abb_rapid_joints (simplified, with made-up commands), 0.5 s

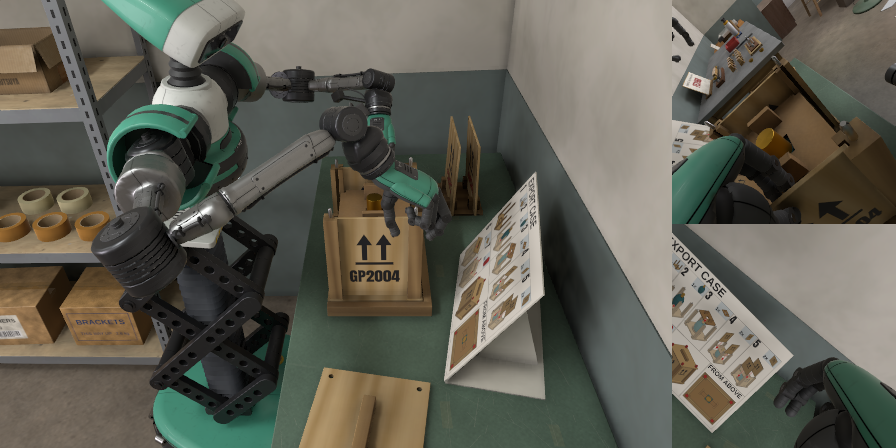R joints 108 81 -81 114 -100 78 -146, 486 -334 378, 0 0 -100, 100 0 0, 41, tips 15 19 124, 24 74 125, 6 74 126, -10 41 66, -21 40 59. L joints 55 54 -46 114 99 -76 -45, 414 112 235, 4 -7 -100, 6 100 -7, 1, tips 15 -38 125, 23 -54 125, 6 -53 125, -10 -43 56, -22 -42 51. Torso joints 267. Base. Camera 442 -1067 899, -9 82 -57, 100 7 -6
T_ROB_R: MoveAbsJ [108.0,80.6,-81.3,114.2,-100.1,77.6,-145.8], v10, fine, tool0;
T_ROB_R: g_MoveTo 40.6;
T_ROB_R: Set_thumb [15.2,18.8,124.3];
T_ROB_R: Set_index [23.7,74.4,125.2];
T_ROB_R: Set_middle [6.3,74.5,125.6];
T_ROB_R: Set_ring [-10.2,40.6,65.9];
T_ROB_R: Set_little [-21.3,39.5,59.0];
T_ROB_L: MoveAbsJ [54.5,53.9,-45.6,113.7,99.1,-75.9,-45.3], v10, fine, tool0;
T_ROB_L: g_MoveTo 1.1;
T_ROB_L: Set_thumb [15.1,-37.7,124.6];
T_ROB_L: Set_index [23.2,-54.4,124.9];
T_ROB_L: Set_middle [5.6,-53.2,124.7];
T_ROB_L: Set_ring [-10.2,-42.9,55.6];
T_ROB_L: Set_little [-22.0,-42.3,51.0];
Set_torso [266.7];
Set_base [0.0,0.0,0.0];

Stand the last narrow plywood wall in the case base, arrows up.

T_ROB_R: g_MoveTo 40.9;
T_ROB_R: Set_thumb [15.4,19.0,124.3];
T_ROB_R: Set_index [24.1,74.2,125.5];
T_ROB_R: Set_middle [6.2,74.6,125.8];
T_ROB_R: Set_ring [-10.4,40.7,65.2];
T_ROB_R: Set_little [-20.9,39.6,59.0];
T_ROB_L: MoveAbsJ [55.8,53.9,-44.9,114.0,100.0,-77.3,-44.1], v20, fine, tool0;
T_ROB_L: g_MoveTo 5.6;
T_ROB_L: Set_thumb [15.2,-34.9,124.8];
T_ROB_L: Set_index [23.4,-57.5,125.5];
T_ROB_L: Set_middle [5.8,-56.3,125.2];
T_ROB_L: Set_ring [-10.6,-42.4,56.0];
T_ROB_L: Set_little [-21.3,-41.5,51.9];
